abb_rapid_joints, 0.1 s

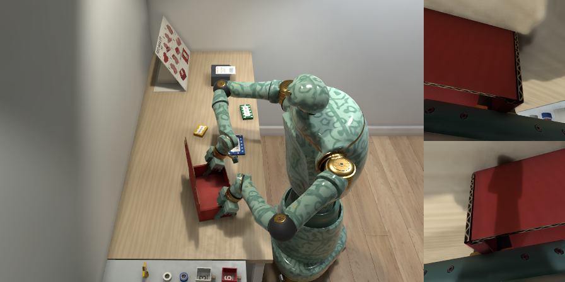R joints 98 34 -104 118 74 -93 122, 530 -118 23, 51 -1 -86, 2 100 0, 9. L joints 102 34 -108 118 72 -87 120, 533 122 24, 51 -1 -86, 2 100 0, 9. Torso joints 209. Base. Camera 745 1021 1389, -15 -69 -71, -97 23 -2
T_ROB_R: MoveAbsJ [98.1,34.2,-103.6,118.3,74.0,-93.1,121.7], vmax, fine, tool0;
T_ROB_R: g_MoveTo 9.4;
T_ROB_L: MoveAbsJ [102.2,34.5,-108.3,118.4,72.4,-87.4,119.6], vmax, fine, tool0;
T_ROB_L: g_MoveTo 9.5;
Set_torso [208.5];
Set_base [0.0,0.0,0.0];

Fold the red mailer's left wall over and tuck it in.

T_ROB_R: MoveAbsJ [97.4,34.4,-104.0,119.0,71.2,-93.3,123.0], vmax, fine, tool0;
T_ROB_R: g_MoveTo 0.0;
T_ROB_L: MoveAbsJ [101.5,34.5,-108.7,118.6,70.0,-87.4,120.1], vmax, fine, tool0;
T_ROB_L: g_MoveTo 0.0;
Set_torso [206.5];
